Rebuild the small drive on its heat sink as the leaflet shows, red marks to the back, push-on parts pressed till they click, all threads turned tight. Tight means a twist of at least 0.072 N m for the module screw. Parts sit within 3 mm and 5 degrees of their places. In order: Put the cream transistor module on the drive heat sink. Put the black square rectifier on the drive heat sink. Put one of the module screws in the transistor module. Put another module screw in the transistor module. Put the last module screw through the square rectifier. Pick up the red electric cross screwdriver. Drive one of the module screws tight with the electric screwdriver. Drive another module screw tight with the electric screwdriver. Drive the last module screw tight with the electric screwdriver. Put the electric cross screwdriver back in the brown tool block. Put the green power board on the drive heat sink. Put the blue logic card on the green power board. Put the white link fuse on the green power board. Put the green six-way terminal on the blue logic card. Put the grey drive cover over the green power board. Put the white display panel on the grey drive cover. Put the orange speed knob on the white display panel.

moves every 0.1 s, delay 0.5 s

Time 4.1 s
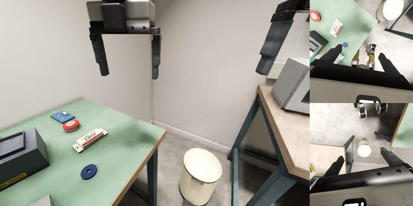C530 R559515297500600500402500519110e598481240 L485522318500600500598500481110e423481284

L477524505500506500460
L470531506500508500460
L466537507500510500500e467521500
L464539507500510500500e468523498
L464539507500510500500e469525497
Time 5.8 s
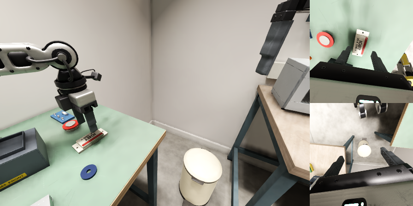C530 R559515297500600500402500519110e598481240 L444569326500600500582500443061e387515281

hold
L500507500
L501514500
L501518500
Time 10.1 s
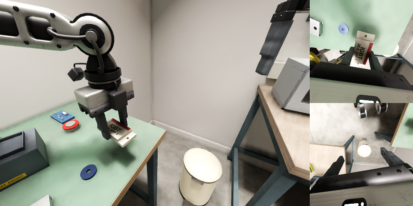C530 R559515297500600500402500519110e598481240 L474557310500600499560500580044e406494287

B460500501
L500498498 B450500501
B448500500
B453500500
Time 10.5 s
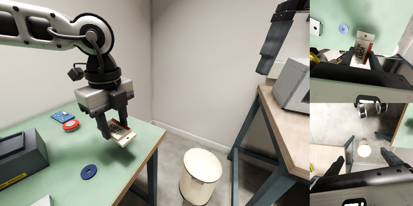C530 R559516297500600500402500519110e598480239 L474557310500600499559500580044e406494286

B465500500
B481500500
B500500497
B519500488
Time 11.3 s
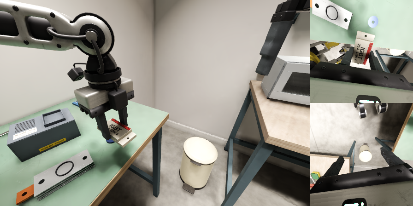C530 R559515297500600500402500519110e598481240 L474557310500600500560500580044e406494287

R501500499 B542499470
B527500480
R499499499 B511500493
B500499503
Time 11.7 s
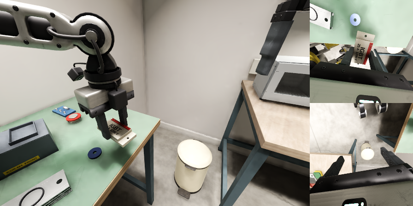C530 R559515297500600500402500519110e598481240 L474557310500600500559500580044e406494287

B497499510
B498500516
B500501522
R499500500 L499500500 B500500527
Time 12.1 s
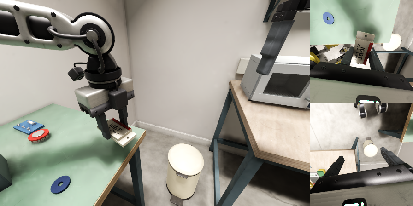C530 R559516297500600500402500519110e598481240 L474557310500600499559501580044e406494287

B500500533
B500500539
R499500500 B500500545
B500500550
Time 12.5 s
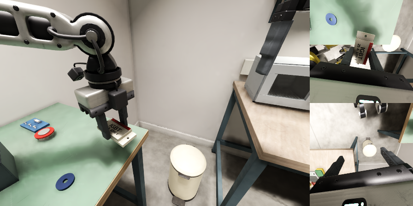C530 R559515298500600500402500519110e598481240 L474557310500600500559500580044e406494287

B500500555
B499500559
L499499500 B499500564
R500500500 B499500568
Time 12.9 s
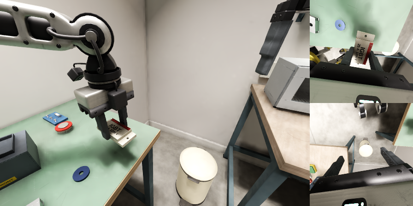C530 R559515297500600500402500519110e598480240 L474557310500600500559500580044e406494287

B499500572
B499500575
B499500578
B499500581
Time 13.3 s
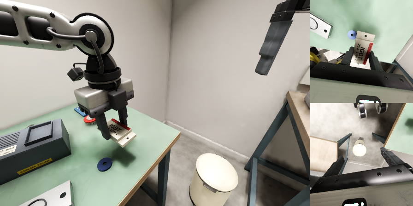C530 R559515298500600500402500519110e598480240 L474557310500600500559500580044e406494287

B499500583
B499499584
B499499585
R500500500 B499500587
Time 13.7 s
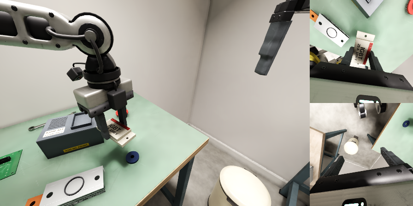C530 R559516298500600500402500519110e598480240 L474557310500600500559500580044e406494287

B499500588
L499500500500499500500 B499500587
B499500586
B499500586
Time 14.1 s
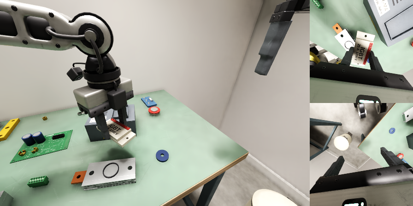C530 R559516298500600500402500519110e598480240 L474557310500600500559500580044e406494287

B499500585
B499500582
B499500580
B499500578
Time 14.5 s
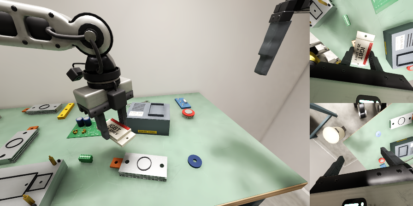C530 R559516298500600500402500519110e598480240 L473557310500600500559500581044e405494287

B499500575
L501499500 B500500571
B500500567
B499500563
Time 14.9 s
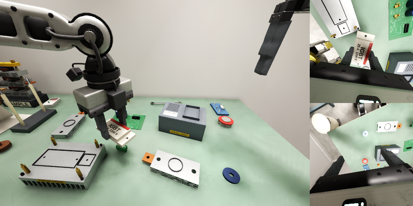C530 R559516298500600500402500519110e598480240 L473557310500600500559500581044e405494287

B499500559
B499500554
B499500549
B499500544
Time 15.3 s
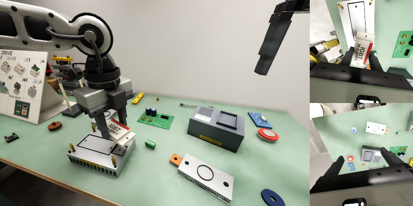C530 R559516298500600500402500519110e598480240 L474557310500600500559500581044e406494287

B500500538
B500500532
R501500499 L501500500500501500500 B500500526
B500500521
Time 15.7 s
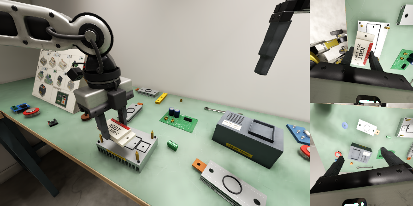C530 R559516298500600500402500519110e598480240 L474557310500600500559500581044e406494287

B500500515
B500500508
hold
L501499500
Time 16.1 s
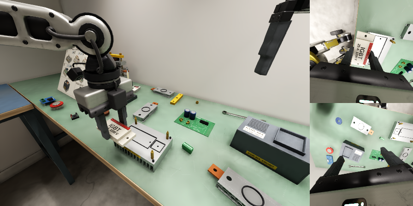C530 R559516298500600500402500519110e598481240 L474557310500600500559500581044e406494287

hold
hold
hold
L506501505
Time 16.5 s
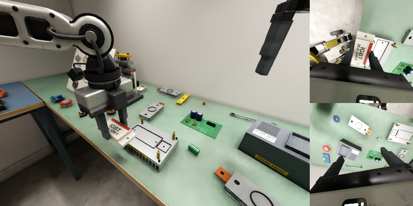C530 R559515297500600500402500519110e598481240 L474557310500600500560500580044e406494287

L514503511
L524505519
L531506524
L532510525
L528513521
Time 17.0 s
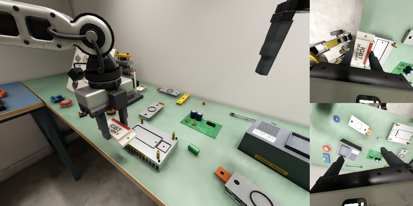C530 R559515297500600500402500519110e598481240 L474557310500600500559500580044e407494288

L517517513e520504511
L507520505e509504506
L500517501
L499511500
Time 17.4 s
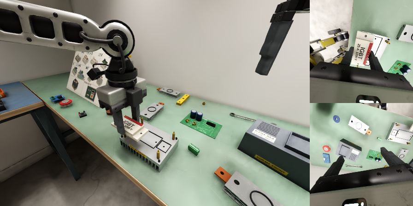C530 R559515297500600500402500519110e598481240 L485559319500600499559501580044e420494296

L500505500
hold
hold
hold
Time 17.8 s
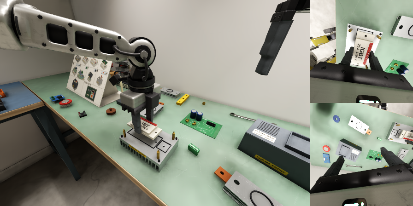C530 R559515297500600500402500519110e598481240 L491567323500600500560500580044e425496299

L500504499
L500508499
L500509499
L500507499
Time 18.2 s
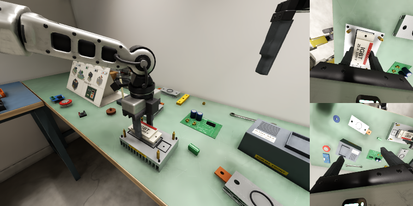C530 R559515297500600500402500519110e598481240 L491569323500600500559500580044e425496300

hold
L500501500
hold
hold
L500500500500500500500
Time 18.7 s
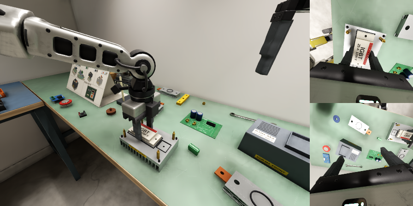C530 R559515297500600500402500519110e598481240 L491572323500600500559500580044e425498301

hold
hold
hold
L500500500500500500514
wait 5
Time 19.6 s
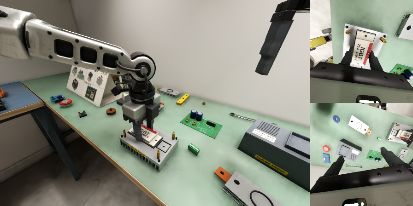C530 R559515297500600500402500519110e598481240 L491573323500600500559500580044e426498301

L500491500
L499482500499499500500
L496475502500495500500
L490474506500489500500
L482480510500480500500
L474487515500471500500e484494489
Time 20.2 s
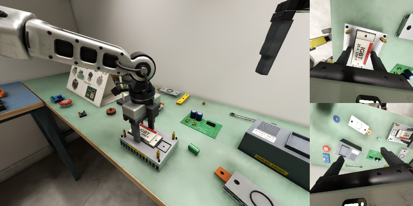C530 R559515297500600500402500519110e598481240 L491572323500600500559500580058e425497300

L470492516500467500500e484495488
L469494517500466500483e482501491
L469496517500466500500e480509496
L469498517500466500500e481512498
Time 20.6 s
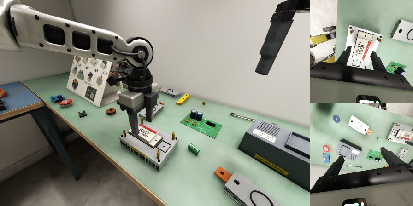C530 R559515297500600500402500519110e598481240 L488562325500600500550500587058e422495297

L470501517500466500500e482514499
L469503517500466501500e483514499
L469504517500466501500e484514499
L469505516500467500500e485514498
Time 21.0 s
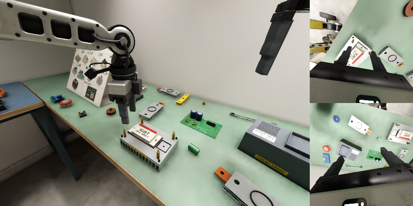C530 R559515297500600500402500519110e598481240 L474559332501600500497500600041e414495293

L469505517500467500500e487512497
L469505517500466501500e488514499
L470506516500466501500
L469506517500466500500
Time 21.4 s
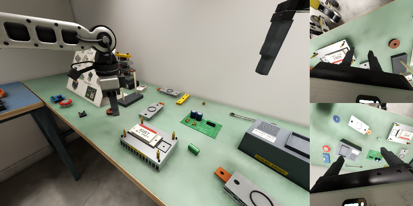C530 R559515297500600500402500519110e598481240 L462559339501600500455500589041e406501293

L469505517500466500500e492512499
L469505517500466500500
L469506517500467500500
L469505517500467501500
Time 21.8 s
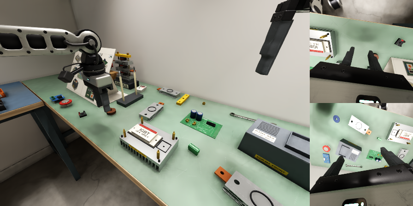C530 R559515297500600500402500519110e598481240 L449561346500600500417500556041e401507292

L470505517500466501500
L470506516500467501500e499509504
L472505515500469500500e499510504
L475506513500473500500
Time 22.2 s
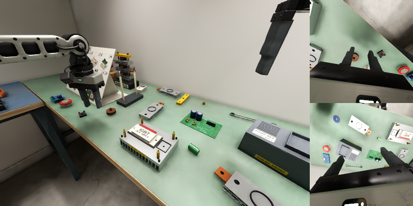C530 R559515297500600500402500519110e598480240 L436564353501600500400501509041e398511292

L482508510501480500500
L489512507501488501500
L494513503500494501500
L499510501
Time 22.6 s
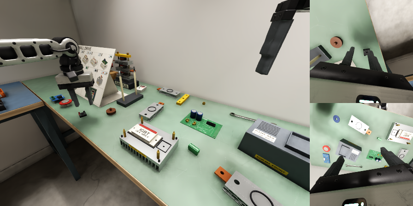C530 R559515297500600500402500519110e598481240 L423566360500600499408500461041e398514293

L500506500
hold
hold
hold
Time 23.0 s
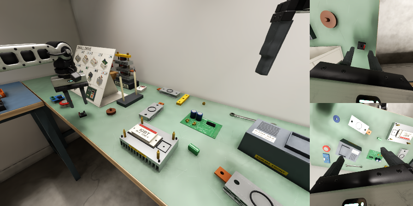C530 R559515297500600500402500519110e598481240 L416570364500600500421500438041e398516294

L500504500
L500510500
L500515500
L500516501
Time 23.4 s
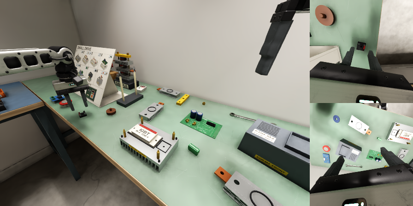C530 R559515297500600500402500519110e598481240 L416573364500600500422500438041e398517294

L500515500
L500512500
L500509500
L500506500
L500503500
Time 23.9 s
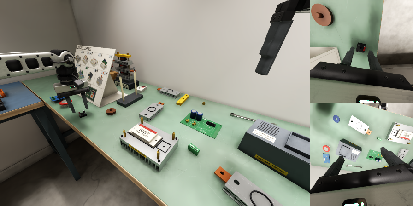C530 R559515297500600500402500519110e598481240 L416577364500600500422500438041e397519295

hold
hold
L500500500500500500477
hold
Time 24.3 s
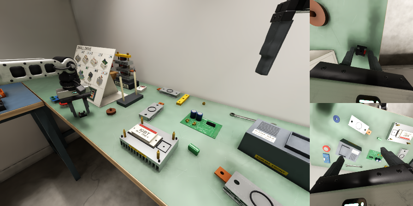C530 R559515297500600500402500519110e598481240 L416582364500600500422500438041e397520295

hold
hold
hold
hold
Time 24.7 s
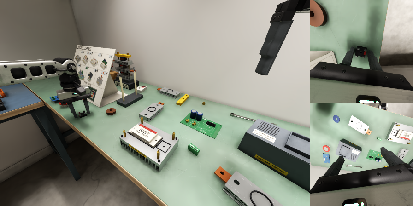C530 R559515297500600500402500519110e598481240 L416582364500600500422500438040e397520295

L500490500
L501480500
L506472497500504500500
L512472493500510500500
L522478487500520500500
L532487482500529500500e498491494
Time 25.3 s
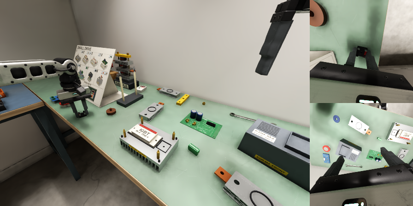C530 R559515297500600500402500519110e598481240 L416581364500600500422499438028e397520295

L537491479500534500500e499492496
L538492478499535500500e501493498
L538492478499535499500e503495500
L538493478499535499500e504495501
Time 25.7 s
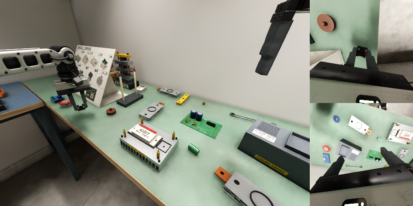C530 R559515297500600500402500519110e598481240 L421570361500600500413500451028e397516293

L538492478500535500500
L538492478500534500500
L538492478500534500500
L538492479499535499500
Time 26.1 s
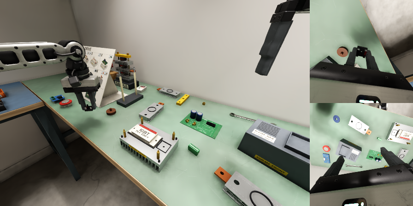C530 R559515297500600500402500519110e598481240 L437567352500600500400500500028e397513292

L538492479499535499500
L538492479500534500500e516491508
L538492478500534500500e518490508
L538492478500535500500e520491508
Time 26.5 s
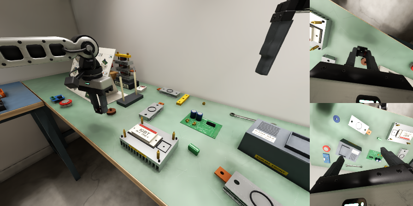C530 R559515297500600500402500519110e598481240 L453563343499600500413499549028e400511294

L538495478499535500500e522494510
L538497478500534499500e523495510
L538499478500534499500
L537502478500534500500
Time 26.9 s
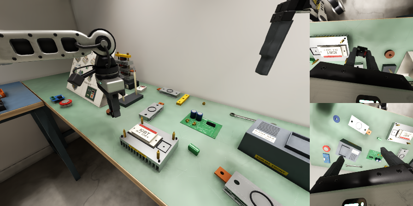C530 R559516297500600500402500519110e598481240 L469560333500600500449499586028e407507297

L538505479499535500500
L537507480499534500500
L533509481500532499500
L528511484500528499500e524502507
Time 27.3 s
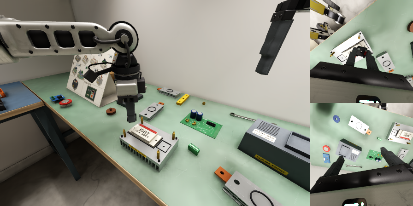C530 R559515297500600500402500519110e598481240 L486558324500600500498500600028e417505302

L518517489500517500500
L509522495500506500500
L502520499
L500514500
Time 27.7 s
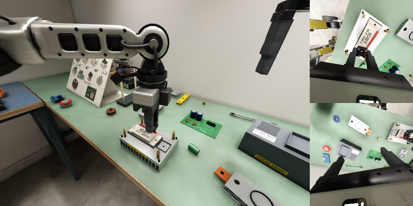C530 R559515297500600500402500519110e598480240 L501561315500600500546500589028e430506307

hold
L500502500
hold
hold
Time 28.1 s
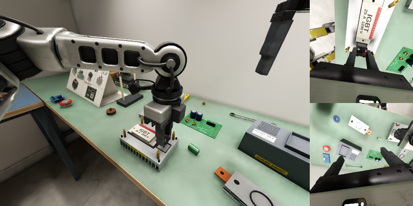C530 R559515297500600500402500519110e598481240 L506569312500600500559500580028e435509309

L500503500
L501506499
L501507499
L500506500
L500504500
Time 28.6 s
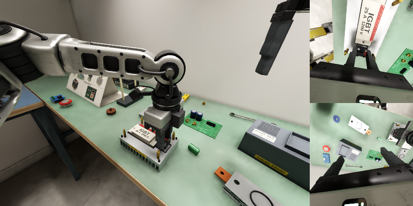C530 R559515297500600500402500519110e598481240 L506571312500600500559500581028e434509309

hold
hold
L500500500
hold
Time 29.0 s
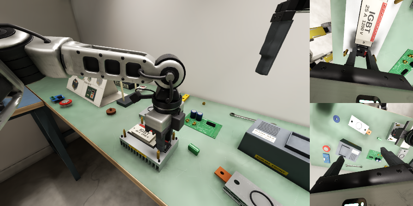C530 R559515297500600500402500519110e598481240 L507573312500600500559500581028e435510310

hold
hold
L500500500500500500514
hold
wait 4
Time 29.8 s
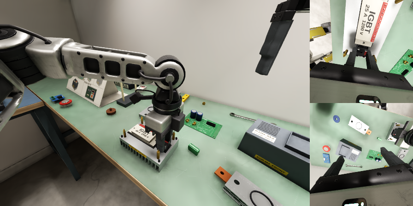C530 R559515297500600500402500519110e598481240 L507573312500600500559500581042e435510310

R508504502500505500500 L500492500
R517510504500511500460 L499483500
R529517506500517500460e518515499 L495474499
R538521508500523500460 L488470496
R544524509500527500460 L473476491
R546525509500528500460e522522496 L458485486
R546526509500528500486e521523497 L451490484
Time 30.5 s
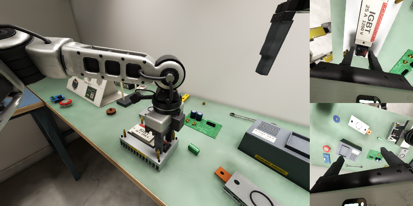C530 R561516298500600500403500524110e600482240 L506571312500600500559500581042e435509309

R547526510500528500500e517520497 L451491483
R547525510500528499500e516522499 L450491483
R546525510500529499500 L450491483
R546526510500529500500 L450491483
